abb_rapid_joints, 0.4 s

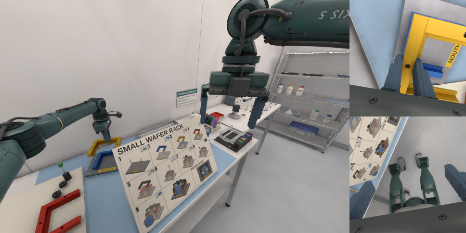R joints 133 20 -102 86 -50 97 -116, 413 -56 376, 0 0 -100, 0 -100 0, 110. L joints 91 50 -94 45 93 -88 -69, 562 500 120, 0 0 -100, -90 -45 0, 17. Torso joints 411. Base. Camera 119 20 520, 88 19 -44, 21 -98 0
T_ROB_R: MoveAbsJ [133.1,19.9,-102.0,86.2,-50.2,96.8,-115.7], vmax, fine, tool0;
T_ROB_R: g_MoveTo 110.0;
T_ROB_L: MoveAbsJ [90.8,50.1,-93.8,45.2,92.8,-87.8,-68.6], vmax, fine, tool0;
T_ROB_L: g_MoveTo 16.9;
Set_torso [410.6];
Set_base [0.0,0.0,0.0];

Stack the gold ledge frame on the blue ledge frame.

T_ROB_R: MoveAbsJ [133.1,20.0,-101.9,86.3,-50.2,96.8,-115.6], vmax, fine, tool0;
T_ROB_L: MoveAbsJ [89.7,50.0,-93.6,45.0,92.8,-87.1,-68.6], vmax, fine, tool0;
T_ROB_L: g_MoveTo 0.0;
Set_base [0.0,0.1,0.0];
